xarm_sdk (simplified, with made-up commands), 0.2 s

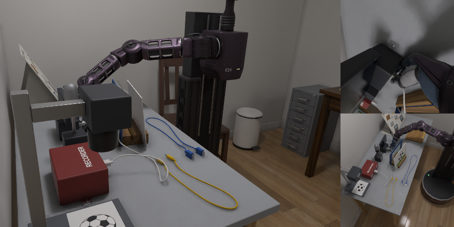R 111 -724 39, 96 -27 -5, -7 -6 -100, 6, tips 12 30 105, 18 50 106, 0 48 106, -10 45 102, -23 43 92. Base. Camera 1104 -910 445, -81 47 -35, 49 87 4
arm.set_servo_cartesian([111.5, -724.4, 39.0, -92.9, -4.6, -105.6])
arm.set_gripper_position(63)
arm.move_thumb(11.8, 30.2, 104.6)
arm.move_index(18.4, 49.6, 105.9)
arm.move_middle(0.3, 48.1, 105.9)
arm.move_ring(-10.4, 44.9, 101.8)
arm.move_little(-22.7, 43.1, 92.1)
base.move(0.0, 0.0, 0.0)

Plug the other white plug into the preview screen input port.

arm.set_servo_cartesian([109.6, -723.2, 41.9, -92.8, -4.6, -105.8])
arm.set_gripper_position(97)
arm.move_thumb(10.8, 27.2, 104.6)
arm.move_index(17.4, 52.6, 105.9)
arm.move_middle(0.3, 51.1, 105.9)
arm.move_ring(-10.4, 47.9, 101.8)
arm.move_little(-22.7, 47.1, 92.1)
base.move(0.0, 0.1, 0.0)
